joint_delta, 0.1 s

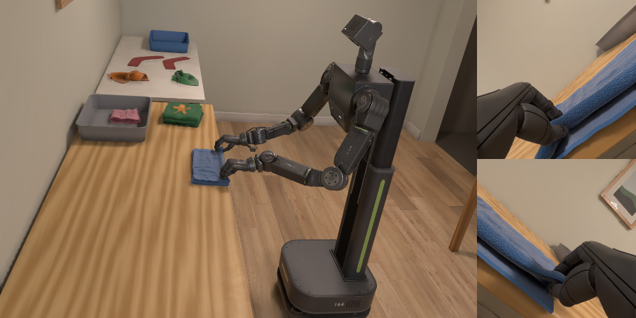R joints 15 23 -38 91 -39 -38 71, 602 -150 20, 62 -1 -79, 79 -1 62, 1, tips 12 34 103, 16 49 105, 3 48 104, -10 43 102, -23 45 91. L joints 20 17 -45 87 -42 -43 73, 605 85 24, 62 0 -79, -79 0 -62, 0, tips 13 -31 105, 18 -43 106, 2 -42 107, -11 -38 102, -24 -40 92. Torso joints 744. Base. Camera 847 1742 964, -16 -88 -46, -99 13 10

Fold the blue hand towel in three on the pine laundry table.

R500499500498499501501499t505526486i501483493m501494497r500500500 L500500500499500501500500t505466482i497520490m503511493r500500500l500499500 B500500500
